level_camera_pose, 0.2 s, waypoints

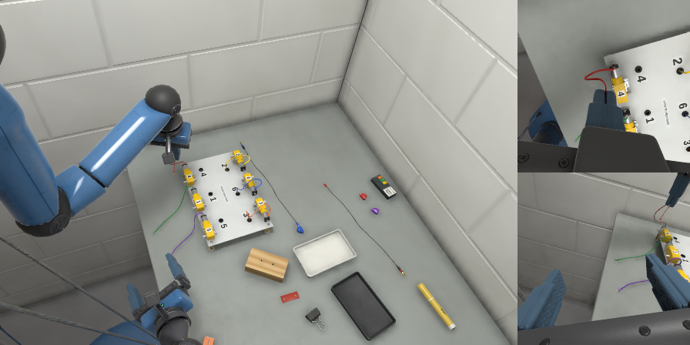R -166 863 367, -44 31 84, 76 -37 53, 94. L -156 842 698, 1 98 18, 100 0 -8, 1. Base. Camera 983, 6 79 61, 100 -8 0
R459716342456531584576463553094 L461710425501598518600500492001 B500500500

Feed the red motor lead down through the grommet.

L464710426498596529600501505000
